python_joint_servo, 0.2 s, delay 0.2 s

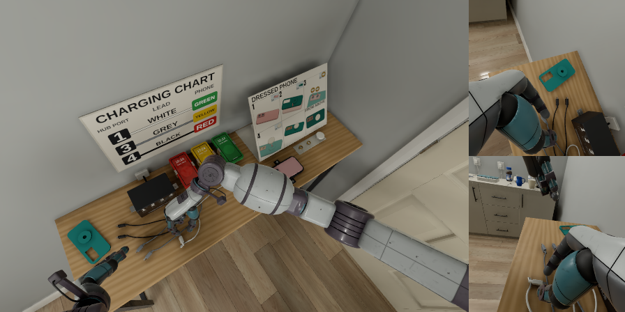R joints 61 2 -45 60 75 -74 -31, 707 203 59, -35 19 -92, 32 95 8, 9, tips 21 37 153, 23 79 155, 9 54 93. L joints 37 58 -23 104 58 -72 123, 717 392 177, 45 -69 -57, -23 -70 67, 12, tips 21 -36 153, 23 -81 155, 9 -54 93. Torso joints 549. Base. Camera 481 244 926, 36 -36 -86, -58 -81 9
right.servo_j([1.063, 0.038, -0.793, 1.050, 1.310, -1.288, -0.538])
right.gripper.move(0.009)
right.move_thumb(0.021, 0.037, 0.153)
right.move_index(0.023, 0.079, 0.155)
right.move_middle(0.009, 0.054, 0.093)
left.servo_j([0.649, 1.020, -0.397, 1.821, 1.021, -1.259, 2.144])
left.gripper.move(0.012)
left.move_thumb(0.021, -0.036, 0.153)
left.move_index(0.023, -0.081, 0.155)
left.move_middle(0.009, -0.054, 0.093)
torso.move(0.549)
base.move(0.000, 0.000, 0.000)

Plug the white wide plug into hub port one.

right.servo_j([1.017, 0.015, -0.779, 1.012, 1.314, -1.219, -0.602])
